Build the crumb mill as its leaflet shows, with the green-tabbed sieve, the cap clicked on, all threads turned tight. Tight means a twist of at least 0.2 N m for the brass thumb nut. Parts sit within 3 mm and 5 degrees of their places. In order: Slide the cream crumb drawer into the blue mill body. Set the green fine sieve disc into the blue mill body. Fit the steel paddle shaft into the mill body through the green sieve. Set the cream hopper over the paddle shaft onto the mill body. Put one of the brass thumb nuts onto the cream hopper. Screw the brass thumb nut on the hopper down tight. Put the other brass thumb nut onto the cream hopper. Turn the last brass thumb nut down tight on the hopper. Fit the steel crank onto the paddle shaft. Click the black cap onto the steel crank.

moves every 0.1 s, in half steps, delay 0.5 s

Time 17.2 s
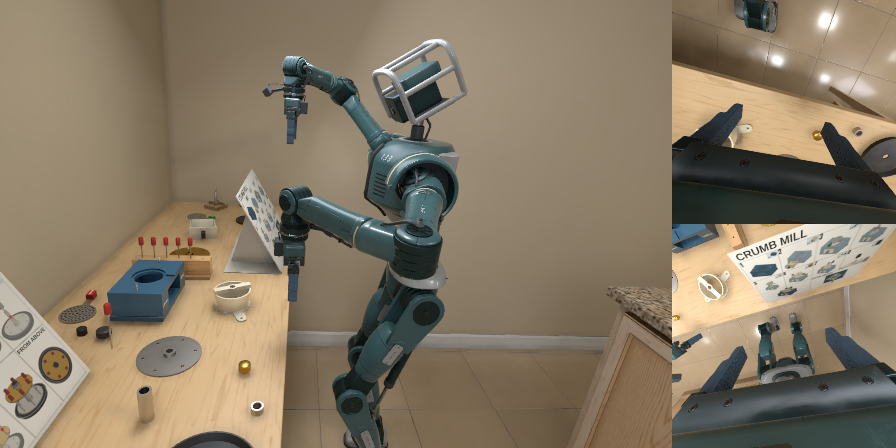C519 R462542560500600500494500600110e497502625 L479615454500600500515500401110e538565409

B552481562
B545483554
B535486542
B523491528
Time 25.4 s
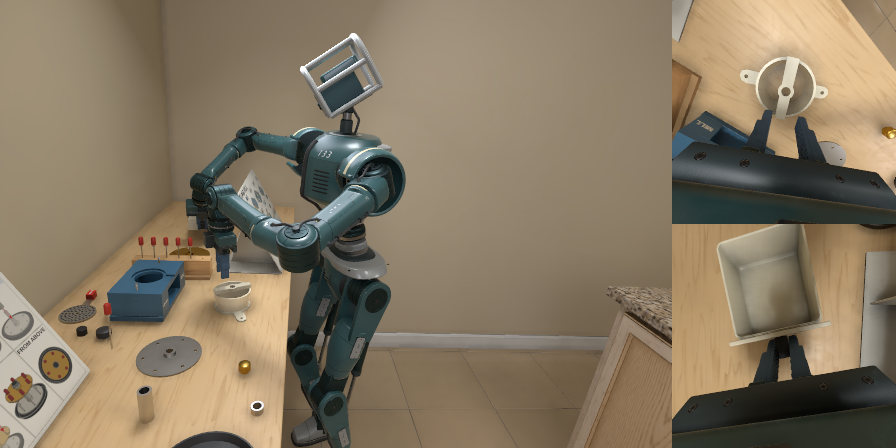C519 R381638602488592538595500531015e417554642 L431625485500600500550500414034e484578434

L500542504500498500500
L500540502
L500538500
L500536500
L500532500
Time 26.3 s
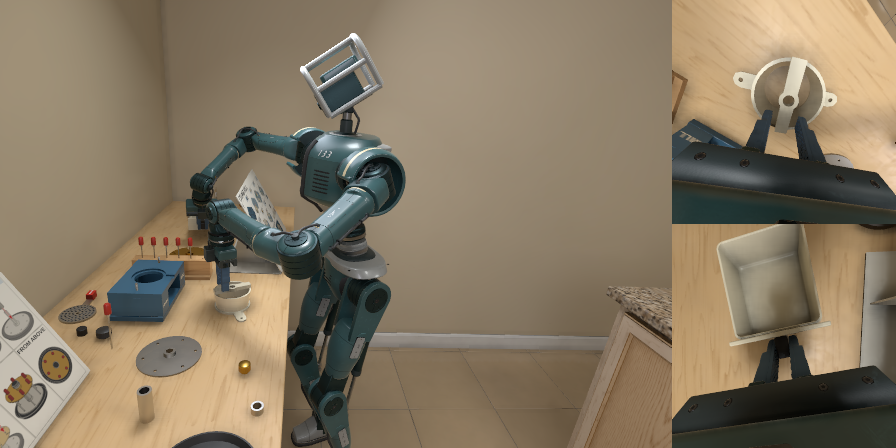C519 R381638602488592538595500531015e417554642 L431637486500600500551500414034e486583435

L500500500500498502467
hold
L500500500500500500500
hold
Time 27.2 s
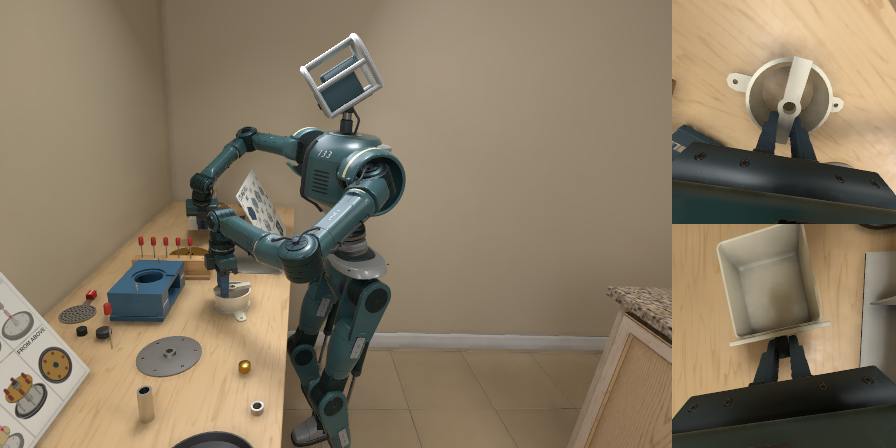C519 R381638602488592538595500531015e417554642 L431641486500600500552500414017e486585435

L500452498
L500458500
L500474502
hold
hold
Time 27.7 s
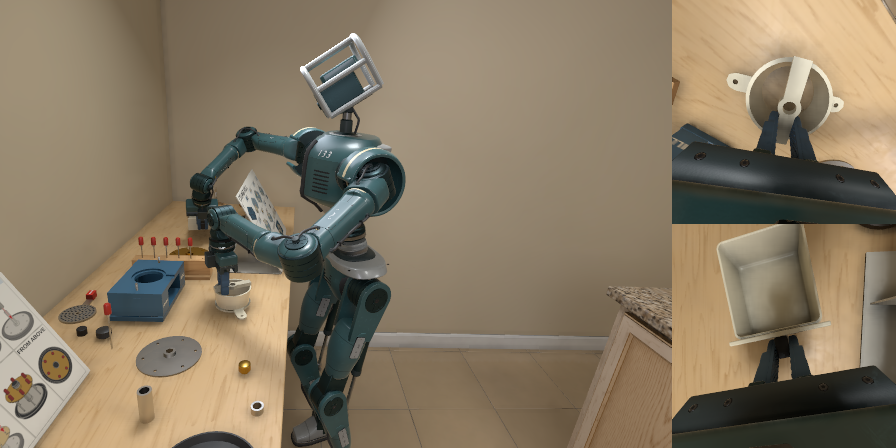C519 R381638602488592538595500531015e417554642 L431636486499600500552500415017e486583435

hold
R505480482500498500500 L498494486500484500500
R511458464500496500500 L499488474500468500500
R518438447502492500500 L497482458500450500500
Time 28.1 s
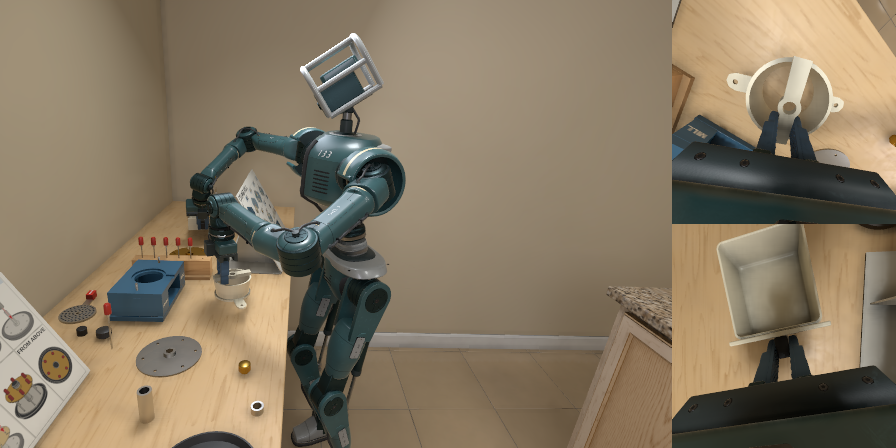C519 R381638602488592538595500531015e417554642 L431631486500600500552500414017e485581434

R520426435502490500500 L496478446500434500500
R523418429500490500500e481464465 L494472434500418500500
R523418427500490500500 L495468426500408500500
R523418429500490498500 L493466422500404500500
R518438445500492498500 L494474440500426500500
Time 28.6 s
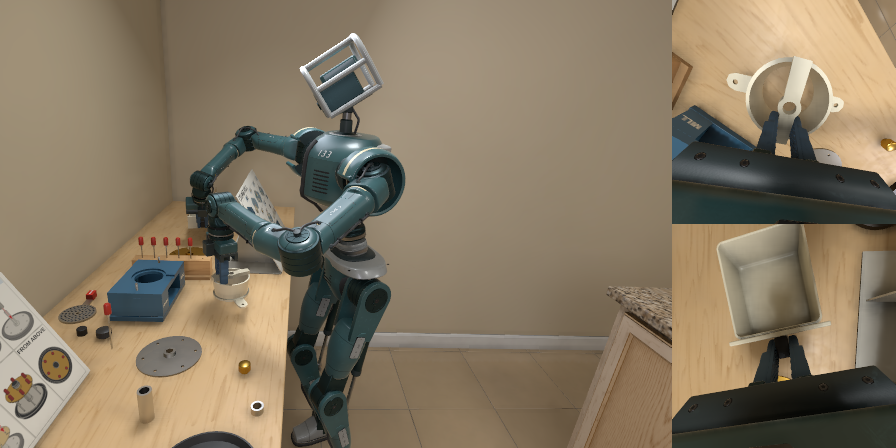C519 R383630596486591538594500534015e416552640 L431629481500600500569500428017e487580432

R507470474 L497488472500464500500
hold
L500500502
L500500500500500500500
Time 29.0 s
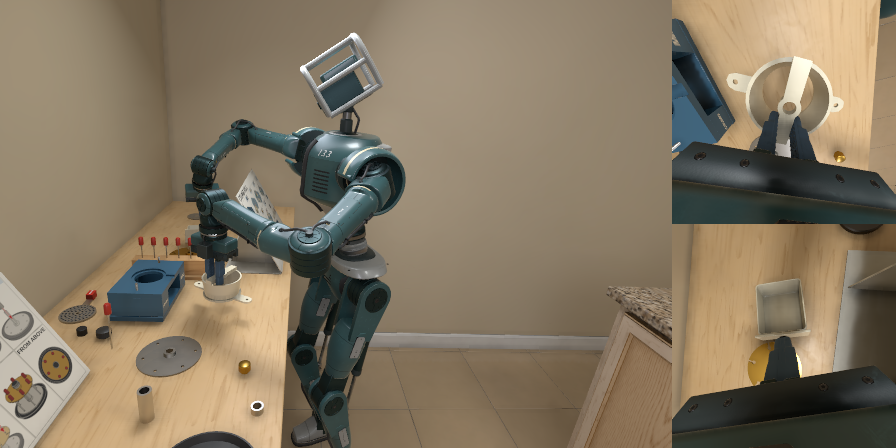C519 R388615582483591537592500540000e411545632 L430624468500600500597500476017e493577428

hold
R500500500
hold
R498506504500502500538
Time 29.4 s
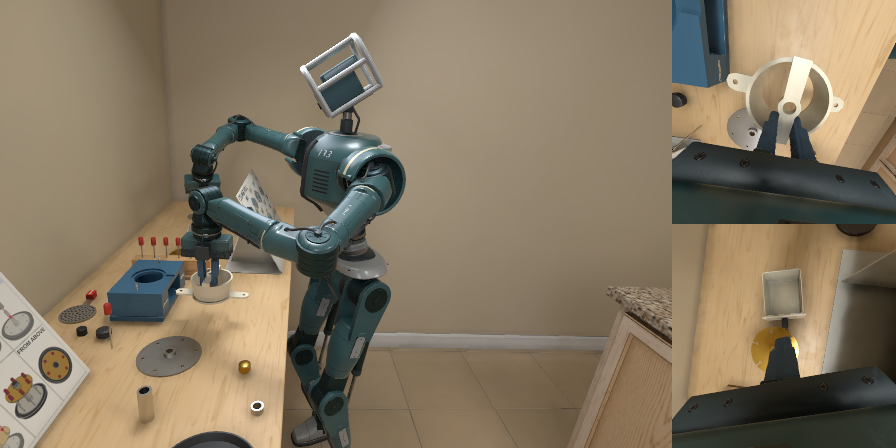C519 R389609577483592537591500542000e411543629 L429621462500600500600500501017e494577427

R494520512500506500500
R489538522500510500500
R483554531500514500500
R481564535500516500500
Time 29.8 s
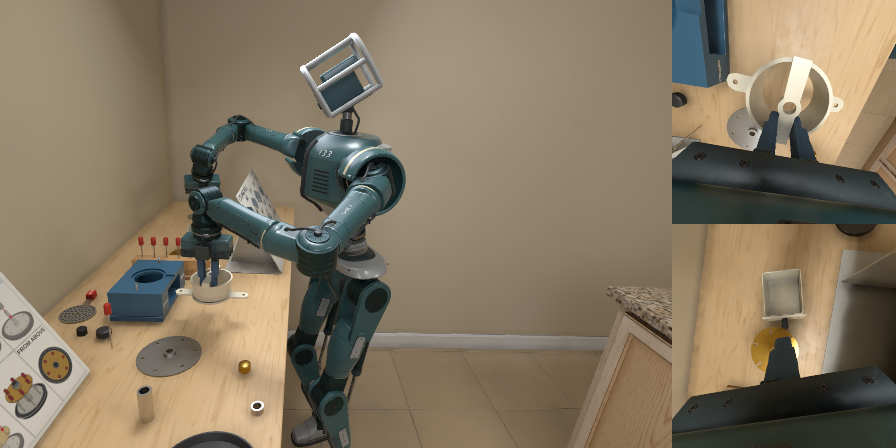C519 R389609577483592537591500542000e411543629 L429621462500600500600500501017e494577427

R483566529500514502500
R489560520500510502500
R494546510
R498530502
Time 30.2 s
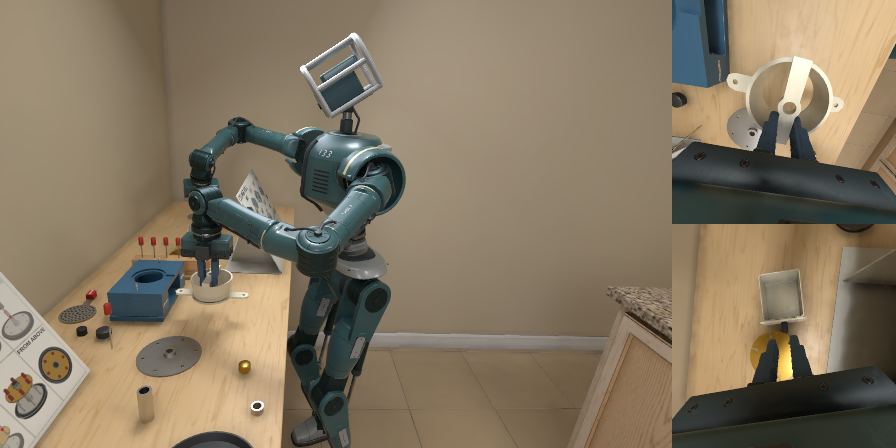C519 R387616581486591538593499536026e411547631 L429622462500600500600500501017e494577427

R500514500500500500500
hold
hold
R502520502
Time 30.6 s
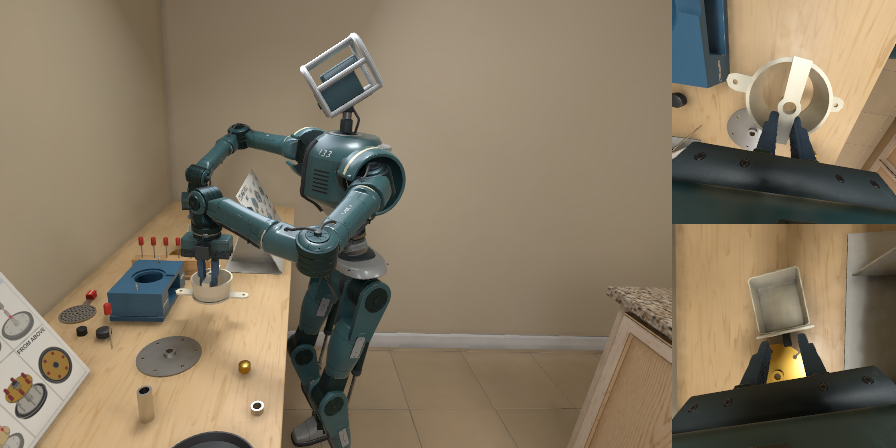C519 R384630586488591539596500529038e411552632 L429622462500600500600500501017e494577427

R500540502
R500548502
R500544500
R500542500e494510488
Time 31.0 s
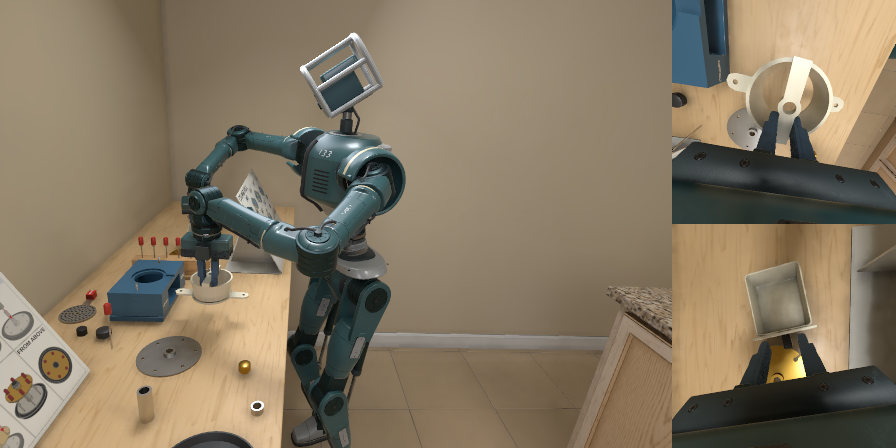C519 R384631586488591539596500529038e411553631 L429622462500600500600500501017e494577427

R500540500
R500534500
R500532500
R500518500
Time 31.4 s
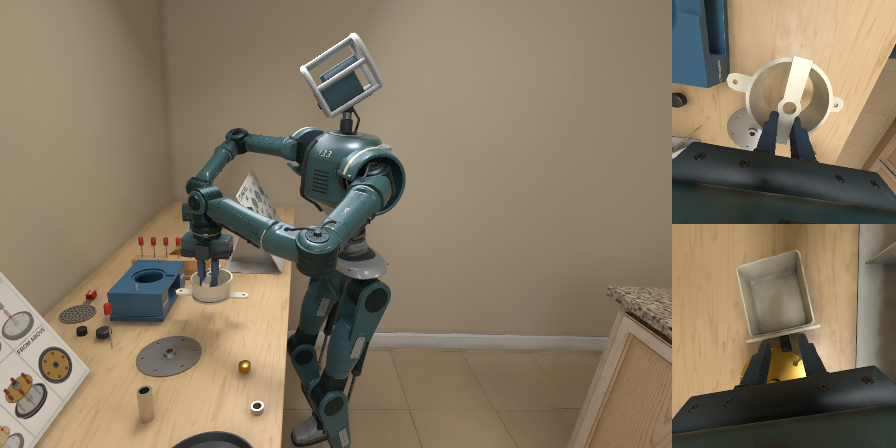C519 R384641586488591539596500529038e410556629 L429621462500600500600500501017e494577427

R500506500
hold
R500500500500500500462
hold
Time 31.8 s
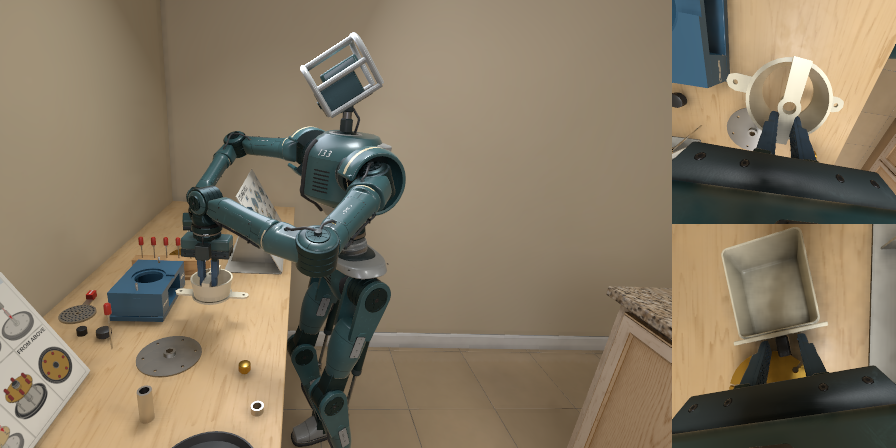C519 R384647586488591539596500529038e409559627 L429622462500600500600500501017e494577427

hold
hold
hold
hold
R500496500
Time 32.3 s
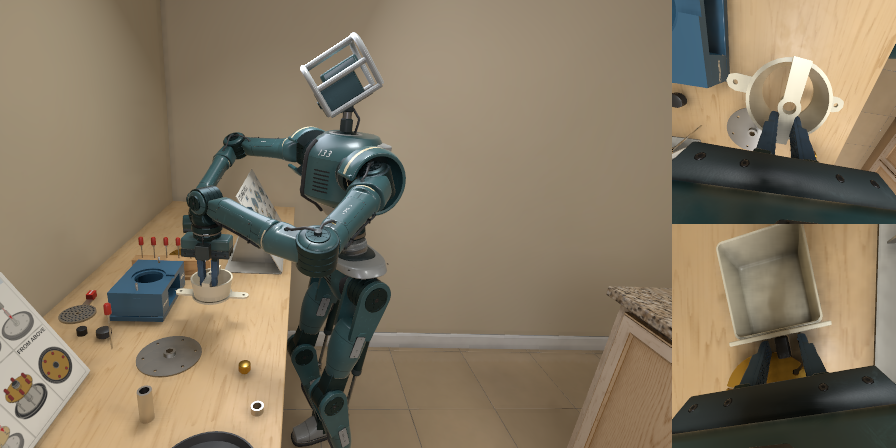C519 R384648586488591539596500529031e409559627 L429622462500600500600500501017e494577427

R500478500
R500460500
R500452502500500500500
R500456500
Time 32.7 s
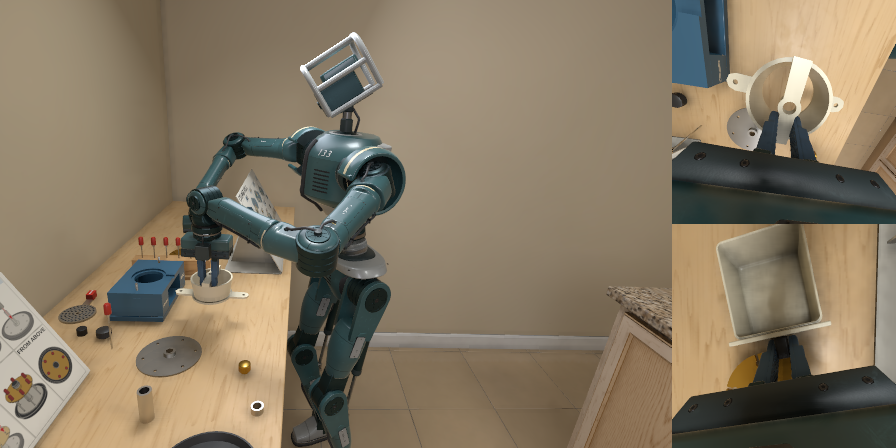C519 R384648586488591539596500529015e409559627 L429622462500600500600500501017e494577427

R500474500
hold
hold
R504476490500496500500 L500496494500488500500
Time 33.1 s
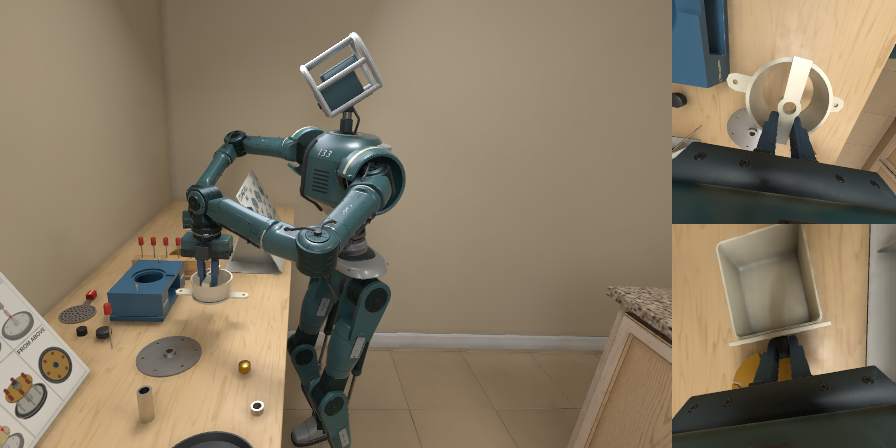C519 R384640586488592539596500529015e410557629 L429621462500600500600500501017e494577427

R509448476500494500500 L498492486500474500500
R511420464500492500500 L499490476500460500500
R514406456502490500500 L499488470500448500500
R516398453502488500500e495452478 L497484464500434500500
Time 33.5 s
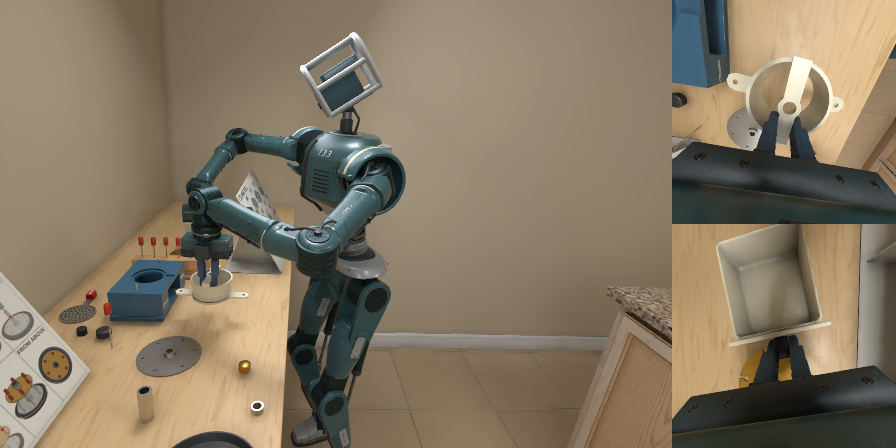C519 R384638586488591539596500529015e410555630 L429621462500600500600500502017e494577427

R516396453502488500500e495450474 L495480460500426500500
R518400449500488500500e495454468 L495480458500424500500
R520406441500486500500e493456458 L497482460500426502500
R525424425502484500500e490456440 L499486466500436502500
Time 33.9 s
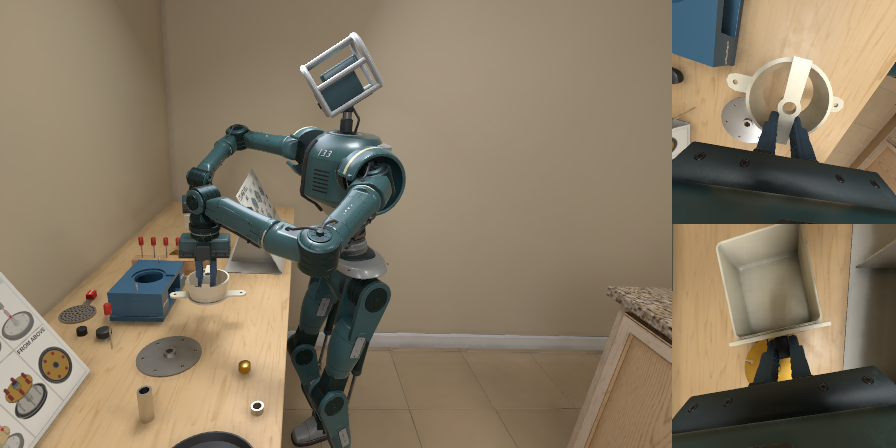C519 R386623579486592538594500535015e409550628 L429620457500600500596500529017e496576426

R529444409502482500500e493446422 L497488472500450500500
R532470397500478500500e493456406 L497490480500464500500
R534490393500474500500e493480404 L498494488500476500500
R536506389500464500500e495494402 L500496492500486500500e502490496
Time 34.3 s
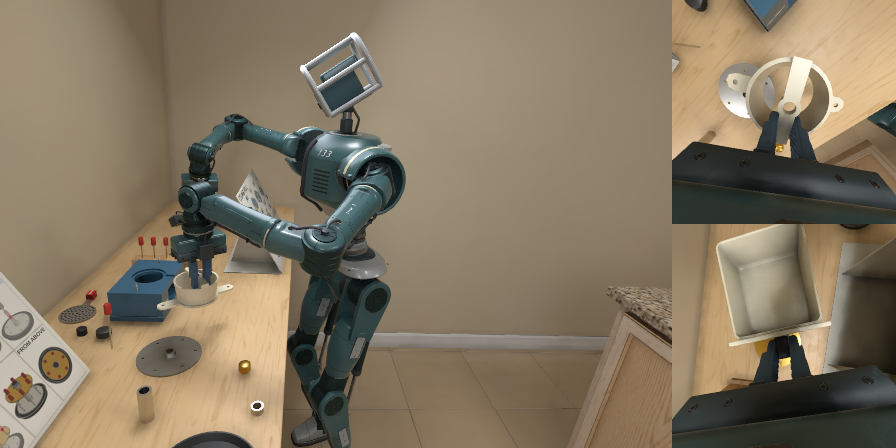C519 R390602568482591536590500543015e408539622 L428616449500600500566500575017e497575425

R532516389500452500500e501500408
R530526391500436500500 L500498500
R530536391500422500500
R530540391500414500500
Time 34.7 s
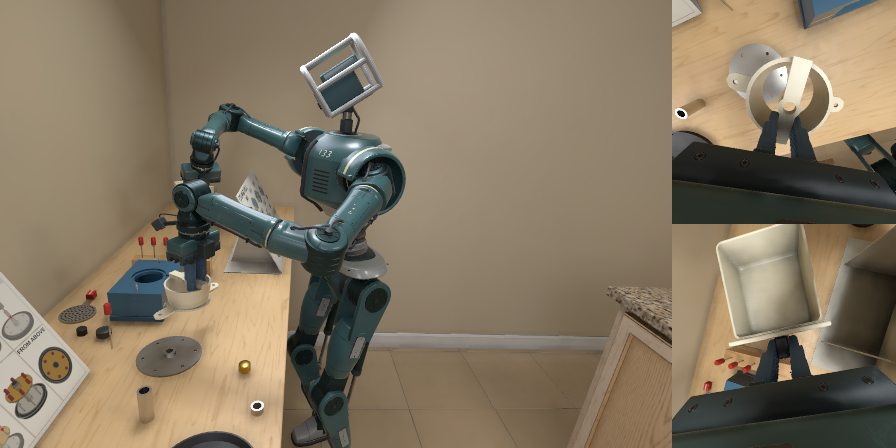C519 R397594547477591534582500557015e406531602 L427614444500600500542500591017e498574425

R530542393500414500500
R527548413498428500500
R520556437498446500500
R509556466498472500500
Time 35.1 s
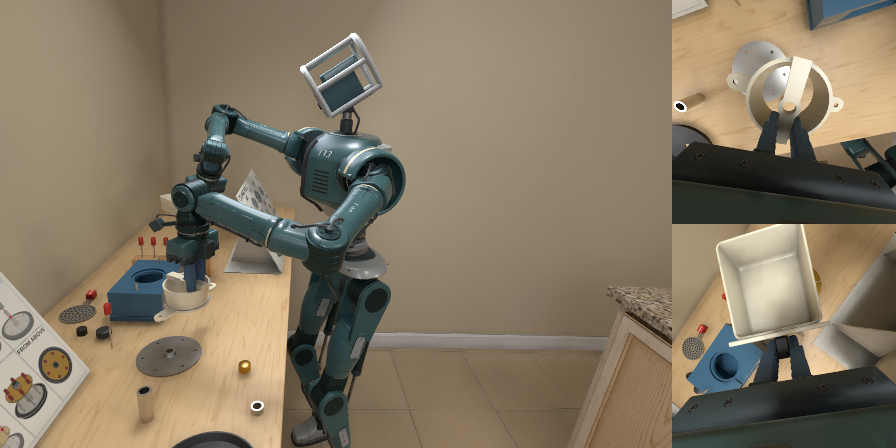C519 R403599523465591520548499587015e407533584 L427614443500600500540500592017e498573424

R500548490500490502500
R498528500
hold
hold
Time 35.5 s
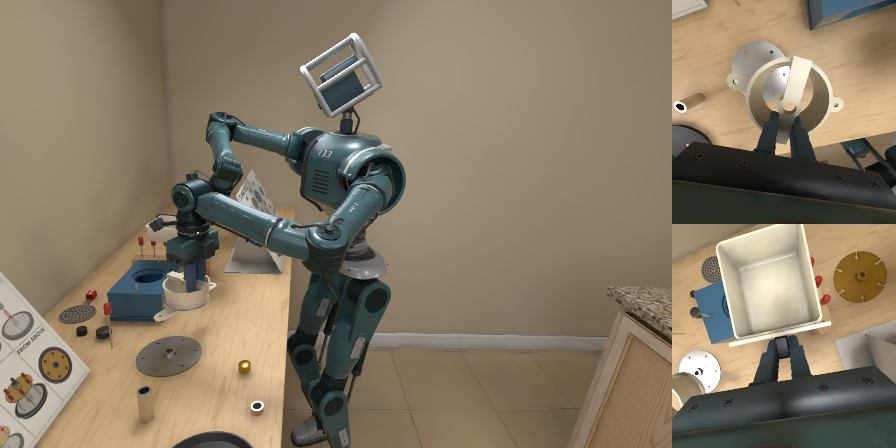C519 R409610504460591500498500600015e408539573 L427614443500600500540500592017e498573424

hold
R518490491
R539480477
R557474466500500500500
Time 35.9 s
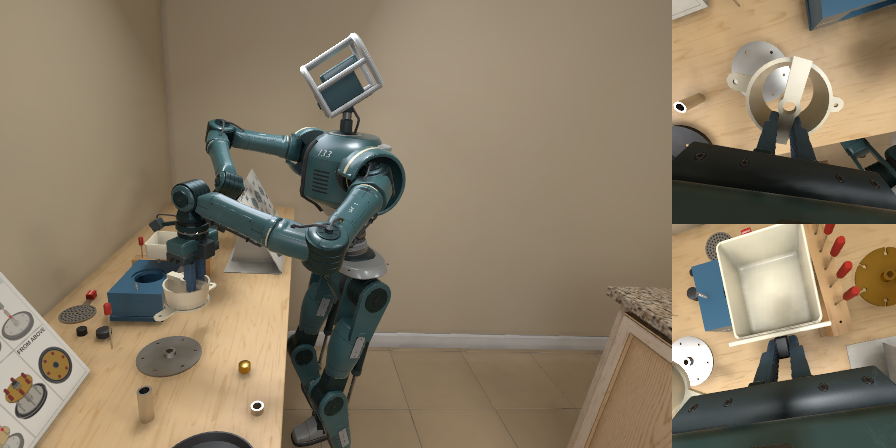C519 R409617503459591498493499600015e408543571 L427614444500600500540500592017e498573424

R565474462
R569484460498500500500
R567504460
R549536470
R529564483500500498500
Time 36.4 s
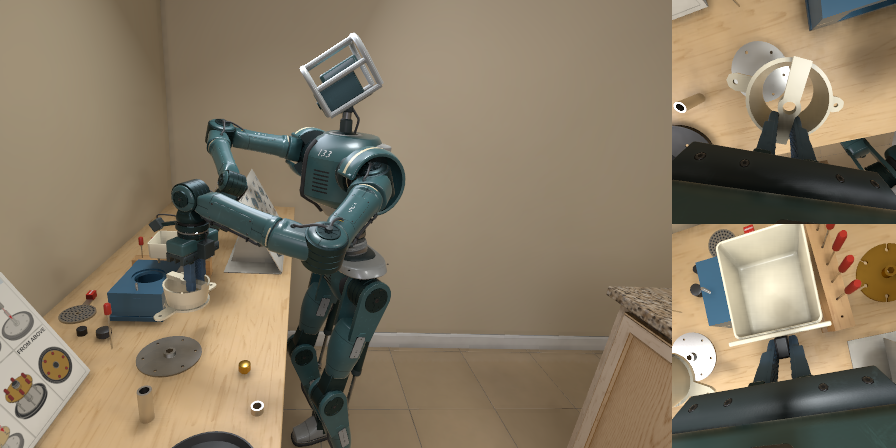C519 R415614500459591498494500600015e410541566 L427614444500600500540500592017e498573424

R512582492
R504584498
R500584500
R500578500
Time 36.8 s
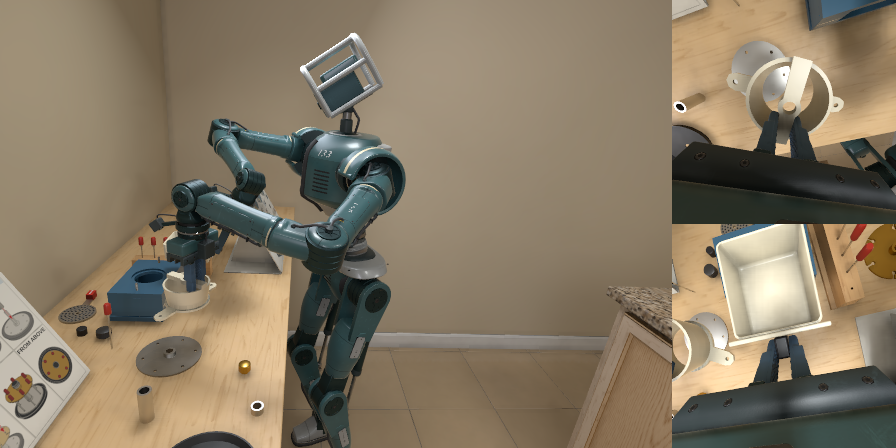C519 R429613491459591497494500600015e416543555 L427614444500600500540500592017e498573424

R500566500
R500546500
R494522500
R488508500
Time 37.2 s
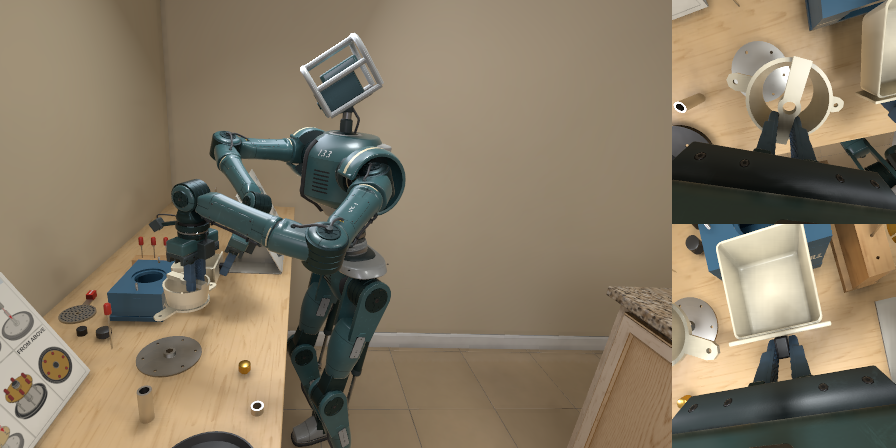C519 R431630490461592498494500600015e418553551 L427614444500600500540500592017e498573424

R484500499
R486498500
R490498500
hold
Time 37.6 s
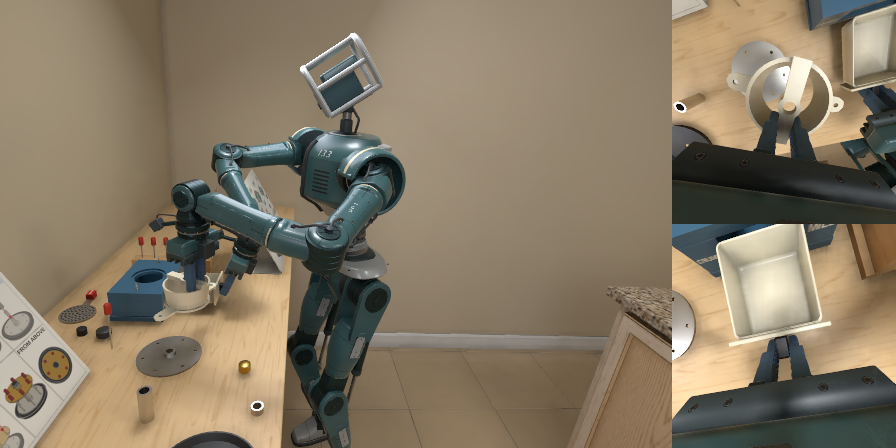C519 R431642490461592497494500600015e419559550 L427614444500600500540500592017e498573424

hold
R500498502
R506498504
R504498504
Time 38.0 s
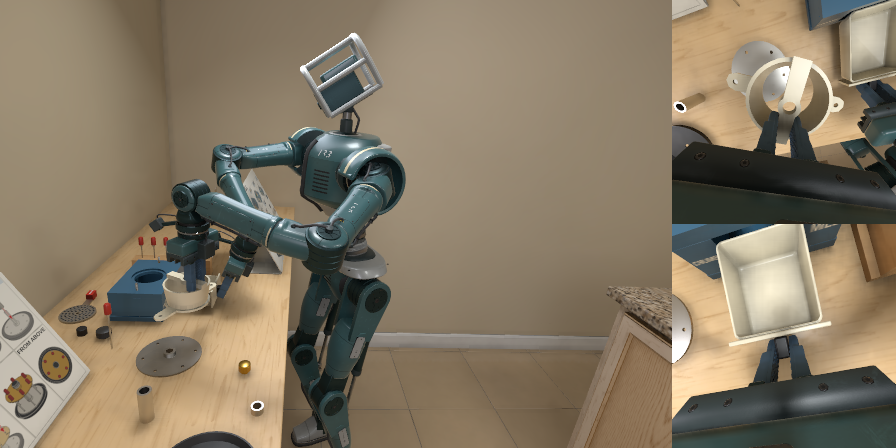C519 R429643490461592497493500600015e418559551 L428614444500600500540500592017e498573424

R496498502
R490500500
R490500500
hold
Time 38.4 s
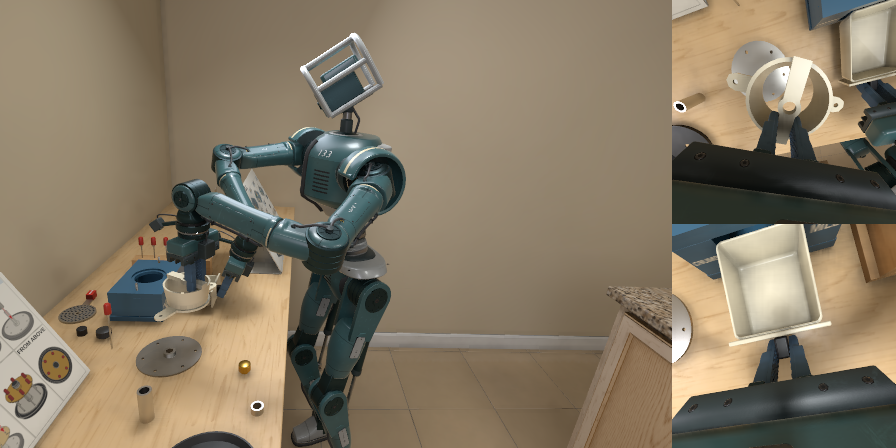C519 R430643490461592497494500600015e418559551 L427614444500600500540500592017e498573424

hold
hold
R478500497
R454500496
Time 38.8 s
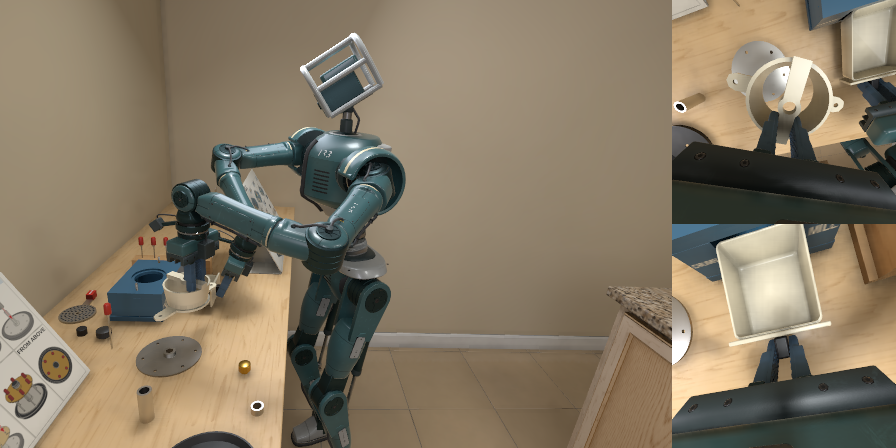C519 R428643490461592497494500600015e418559551 L427614444500600500540500592017e498573424

R442500496
R442500496
R440500498
R442500498
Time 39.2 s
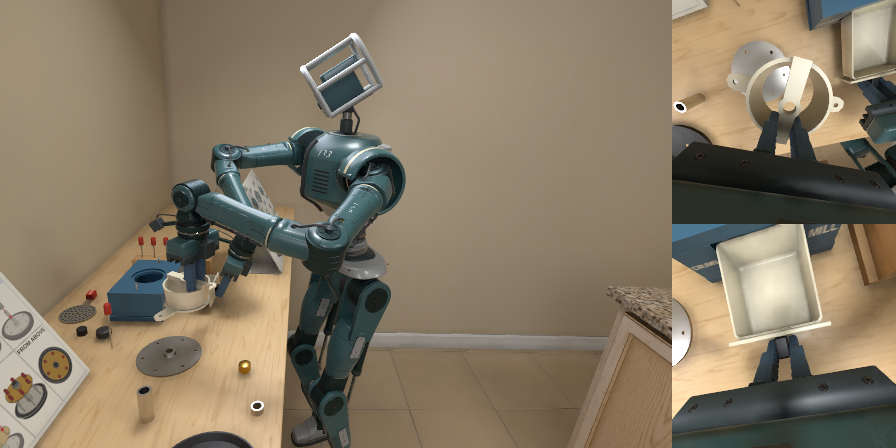C519 R425643490460592497494500600015e417559552 L427614444500600500540500592017e498573424

R446500498
R456500496
R466500497
R476500499
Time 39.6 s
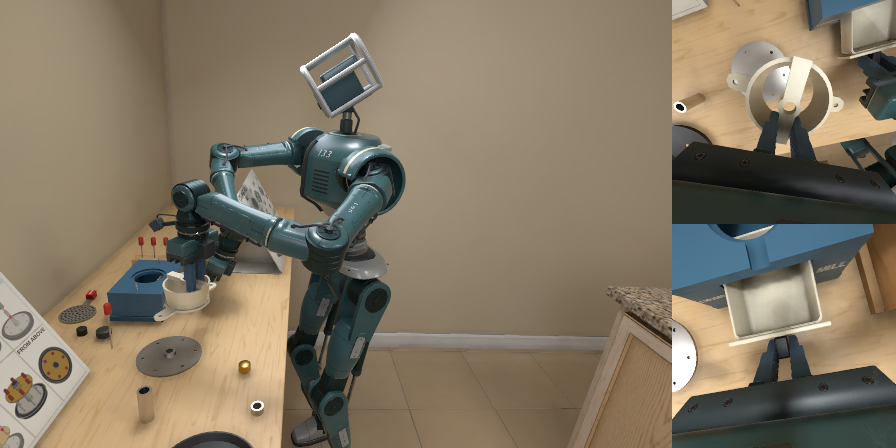C519 R414643489461592497494500600015e415559555 L427614444500600500540500592017e498573424

R484502499
R488504500500502500500
R494502500
hold
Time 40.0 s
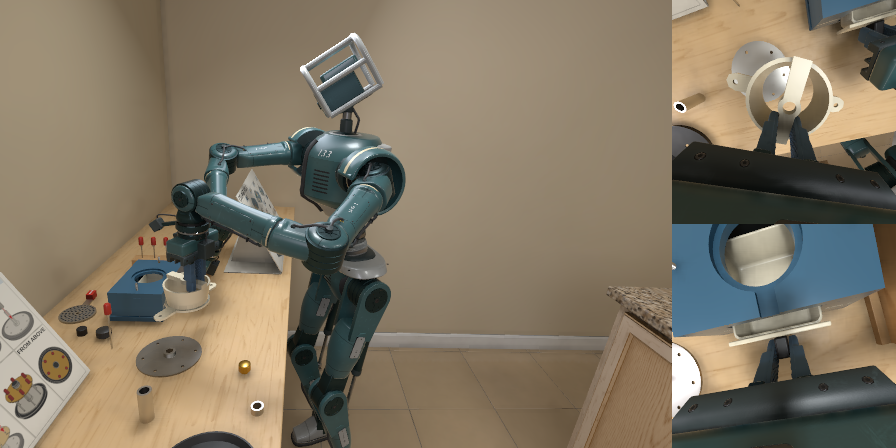C519 R404643489461592497494500600015e414560557 L427614444500600500540500592017e498573424

hold
R496502502500502498513
hold
hold
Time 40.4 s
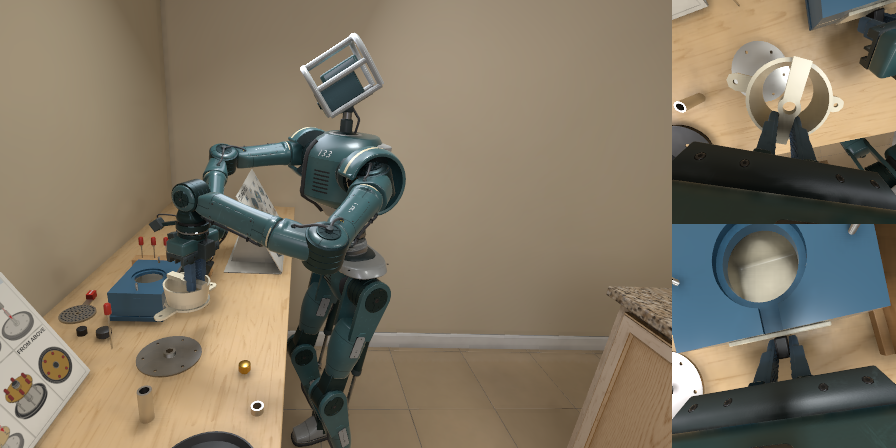C519 R402644488460592497494501600015e414560557 L427614444500600500540500592017e498573424

R500500500500500500500
R500486500
R500462500
R500434506500504500510
R497414518500512500500
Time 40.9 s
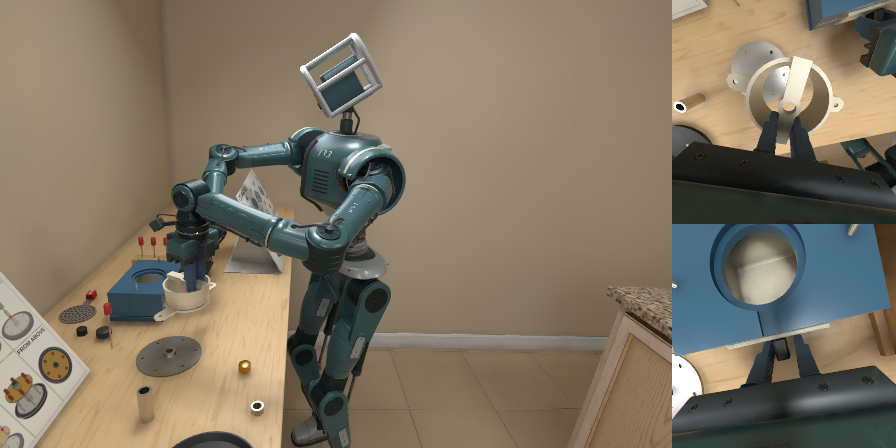C519 R401644489461592497494501600028e414560557 L427614444500600500540500592017e498573424

R493408538500528498500
R490414564500548496500
R487424584498560496500
R487434594498564496500e482456559
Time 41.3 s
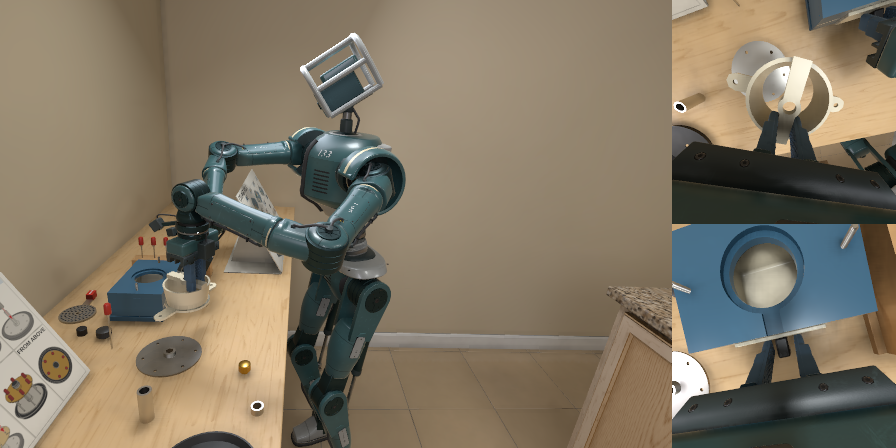C519 R401636489460592497495501600034e413556559 L427614444500600500540500592017e498573424

R486446602500566496500e484460565
R484462608500566496500
R484478612498566498500
R484492616498566498500
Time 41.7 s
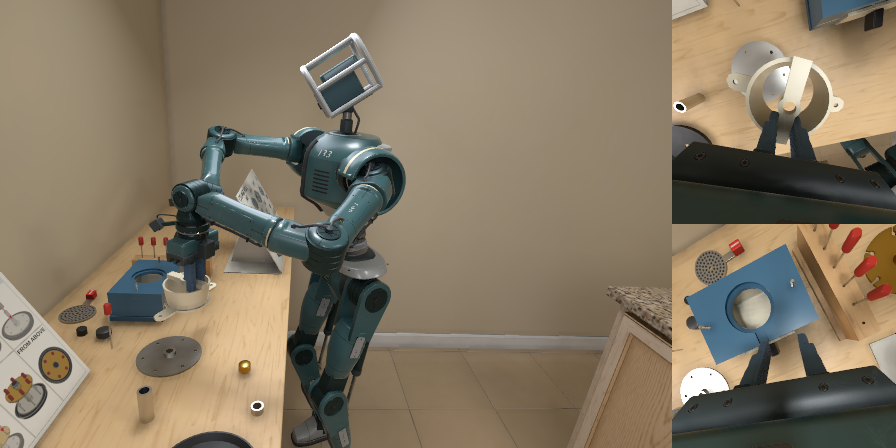C519 R399618501463593508525501597038e409545568 L427614444500600500540500592017e498573424

R484498616498564498500
R484500616498564498500
R486502612498562498500
R484502612498562498500
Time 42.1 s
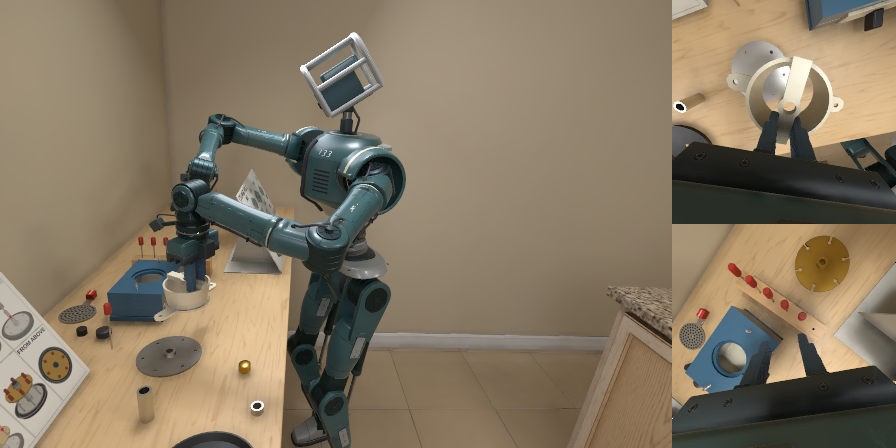C519 R396609523473594522567502574038e405539584 L427614443500600500540500592017e498573424

R484502612498562498500e517502599
R484500612496562498500
R484500610496562500500
R484502610498562500500
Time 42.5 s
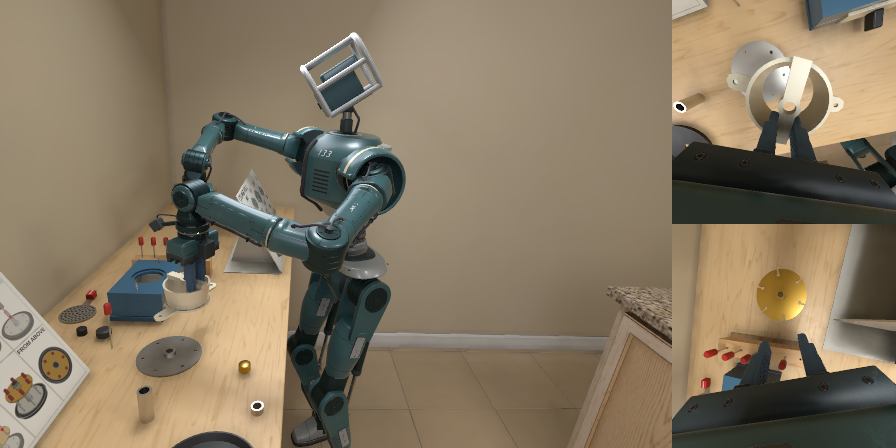C519 R393609548487594530593502536038e404539604 L427614444500600500540500592017e498573424

R484504608498560500500
R484508608498560502500
R482514605498560502500
R482520605498562502500e546520566
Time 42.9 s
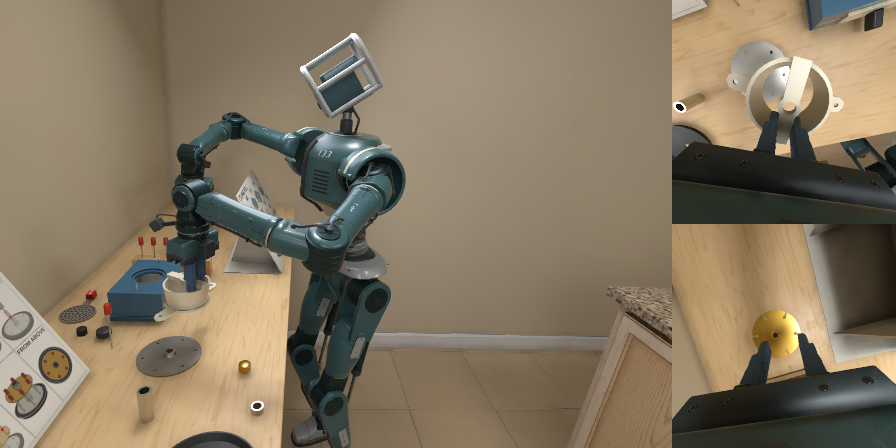C519 R389609571502595530599501490038e409541626 L427614444500600500540500592017e498573424

R482524603498562502500e546518558
R482528601500562504500e544518550
R482532601500562504500
R480532601500560504500
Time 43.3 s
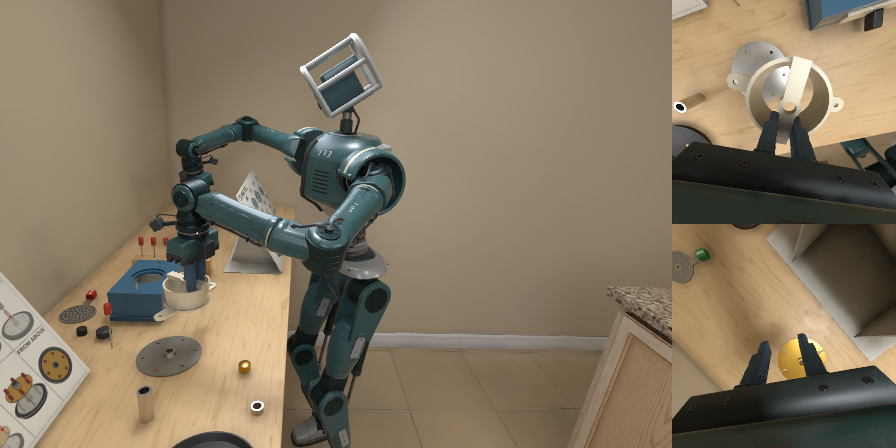C519 R386611594514596524585501447038e419546643 L427614444500600500540500592017e498573424

R480532601500560504500
R480532601500560504500
R481532599500560504500
R478532601500562504500
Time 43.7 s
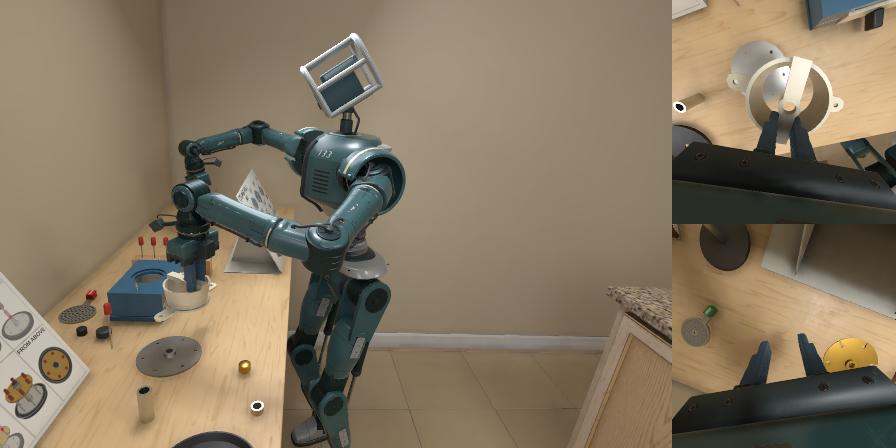C519 R382617617521597514552501414038e428550655 L427614444500600500540500592017e498574424

R479532597498560504500
R481532595498558504500
R485534572500542504500
R491538538502522502500
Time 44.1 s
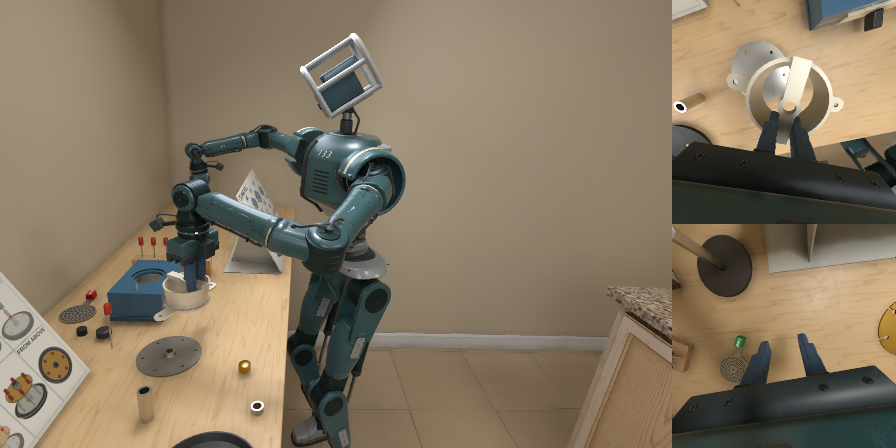C519 R378624638523597504509502400038e435554660 L427614444500600500540500592017e498574424

R496532512502508502500
R498516502
hold
hold
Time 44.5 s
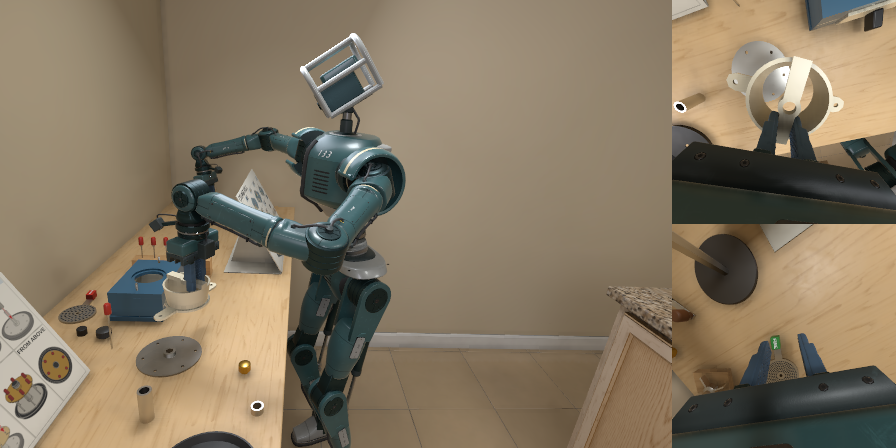C519 R374631658520598493469500405038e435556660 L427614444500600500540500592017e498574424

hold
R498522504
R496542510498500500500
R498550510
